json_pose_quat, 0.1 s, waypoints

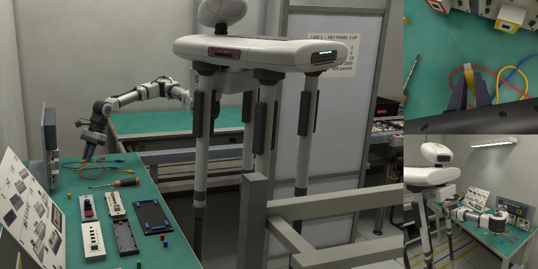R 589 352 75, -2 42 -91, 100 4 0, 14. Base. Camera -837 1259 677, 63 -72 -28, -75 -66 3
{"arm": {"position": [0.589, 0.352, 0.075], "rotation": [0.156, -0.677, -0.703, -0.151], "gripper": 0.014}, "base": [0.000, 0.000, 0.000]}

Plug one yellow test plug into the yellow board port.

{"arm": {"position": [0.616, 0.362, 0.076], "rotation": [0.126, -0.806, -0.549, -0.184], "gripper": 0.000}, "base": [0.000, 0.000, 0.001]}
